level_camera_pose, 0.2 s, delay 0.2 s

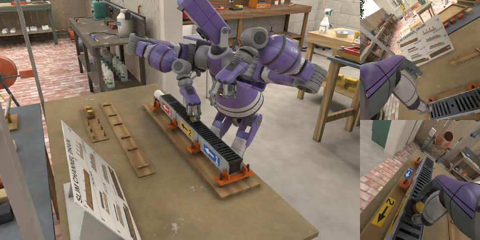R 56 596 1141, -1 100 0, 36 1 -93, 31, tips 15 23 125, 24 70 126, 6 70 126, -10 40 66. L 148 410 912, 0 100 0, 81 0 59, 71, tips 15 -4 125, 24 -90 125, 6 -90 126, -10 -40 66. Base. Camera 728, 0 47 88, 100 0 0
R514649535499600500536501407031t500500500i500500500m500500500r500500500 L537603478500600500581500559071t500500500i500500500m500500500r500500500 B500500500

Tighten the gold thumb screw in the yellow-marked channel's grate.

R514649535499600500586500449031 L537603478500600500581500559072t500501500
